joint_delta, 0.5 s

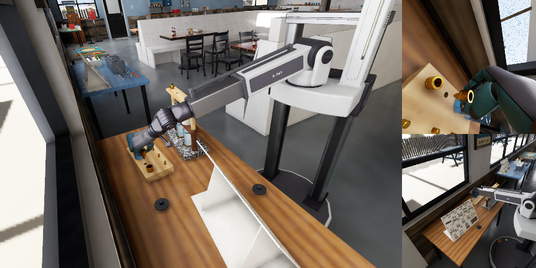R joints 26 75 202 -36 -38 8, 713 -409 107, -19 -46 -87, 92 -38 0, 23, tips 15 28 121, 23 66 122, 6 66 122, -8 29 70, -16 30 61. Torso joints 707. Base. Camera 1076 343 683, -59 -60 -53, -69 72 -4

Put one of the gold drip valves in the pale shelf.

R486588465444305625485t501509497i499496499m500495498r500499495l500500497 B500500500
